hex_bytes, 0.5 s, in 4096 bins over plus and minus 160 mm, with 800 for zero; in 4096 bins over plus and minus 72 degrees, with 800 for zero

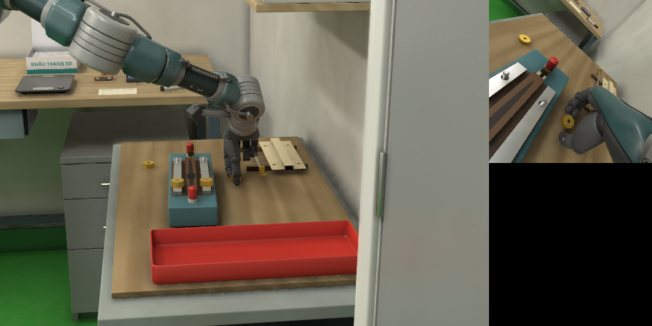R -19 597 1665, 3 100 0, -12 1 99, 35, tips 15 21 124, 23 71 125, 6 71 125, -10 40 63, -21 39 58. Base. Camera 623, 0 32 95, 100 0 0

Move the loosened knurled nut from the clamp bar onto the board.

8177B16C480180189B9DD8008008007FC7F08048008008008017FF81D7FB80481C801802801
